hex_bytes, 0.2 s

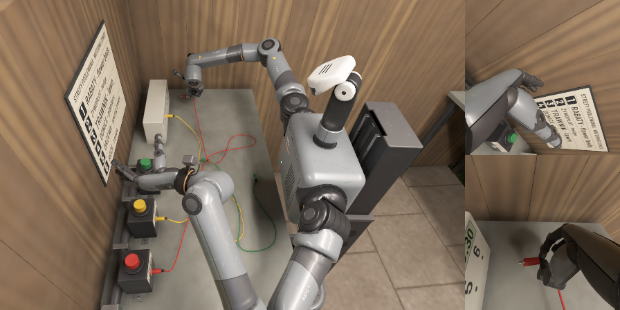R -164 868 1184, -34 94 2, 43 14 89, 0, tips 16 38 107, 24 52 108, 6 45 63, -13 42 57. L -199 516 471, -53 -8 84, 79 -39 47, 96, tips 17 13 122, 29 -106 123, 6 -107 125, -18 -107 121. Base. Camera 931, 5 73 68, 100 -6 0

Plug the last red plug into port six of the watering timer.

8357E385D7F67F880EFFF8008008008008008008008008008008008008038037F8800800800000800800800800800800800800800800800800800800800
